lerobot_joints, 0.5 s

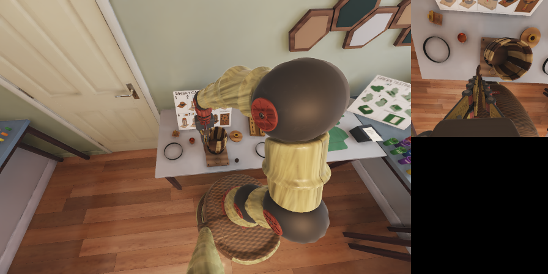R joints -10 -8 35 110 2 50 13, 406 77 251, -14 1 -99, -8 -100 0, 6. Torso joints 271. Base. Camera 39 176 945, 48 -13 -87, -26 -97 0
{"j1.pos": -10.0, "j2.pos": -8.3, "j3.pos": 35.4, "j4.pos": 110.3, "j5.pos": 2.4, "j6.pos": 50.2, "j7.pos": 12.8, "grip.pos": 4, "t1.pos": 270.8, "forward.pos": 0.0, "left.pos": 0.0, "turn_left.pos": 0.0}

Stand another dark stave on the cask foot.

{"j1.pos": -9.4, "j2.pos": -5.8, "j3.pos": 35.1, "j4.pos": 107.4, "j5.pos": 1.1, "j6.pos": 50.2, "j7.pos": 5.5, "grip.pos": 0, "t1.pos": 270.8, "forward.pos": 0.1, "left.pos": 0.0, "turn_left.pos": 0.0}
